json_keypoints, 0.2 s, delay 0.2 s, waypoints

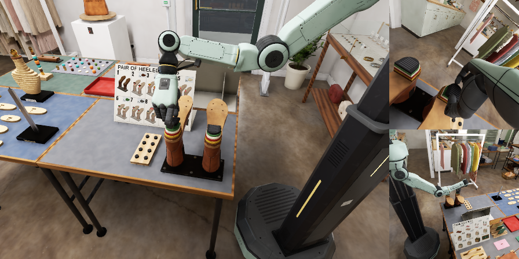R 137 629 245, -3 -5 -100, -90 43 0, 22, tips 22 27 129, 23 84 131, 8 54 76, -14 52 67. Base. Camera -450 719 714, 73 -21 -65, -27 -96 1
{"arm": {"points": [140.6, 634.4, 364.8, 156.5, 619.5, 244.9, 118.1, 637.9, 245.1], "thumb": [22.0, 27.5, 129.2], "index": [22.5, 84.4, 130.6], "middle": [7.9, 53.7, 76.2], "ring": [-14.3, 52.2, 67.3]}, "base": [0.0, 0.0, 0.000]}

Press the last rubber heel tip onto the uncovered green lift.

{"arm": {"points": [140.7, 632.0, 361.9, 150.0, 622.4, 241.9, 125.2, 634.1, 242.2], "thumb": [22.3, 35.3, 126.8], "index": [23.6, 76.9, 128.2], "middle": [7.9, 53.8, 76.2], "ring": [-14.3, 52.3, 67.4]}, "base": [0.0, 0.0, -0.001]}
